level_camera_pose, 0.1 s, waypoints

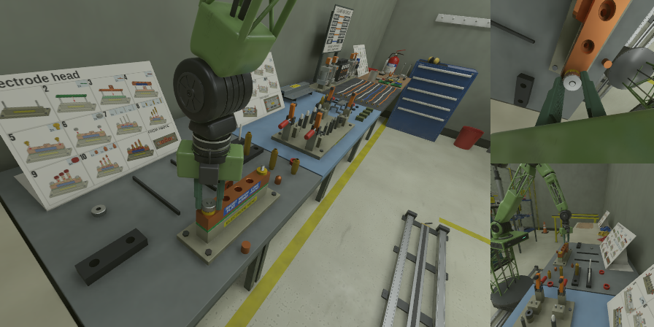R -34 346 352, 0 100 0, 100 0 4, 29. Base. Camera 446, 7 55 83, 99 -12 0
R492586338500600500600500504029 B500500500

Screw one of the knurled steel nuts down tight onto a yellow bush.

R491586338500600500580500441000
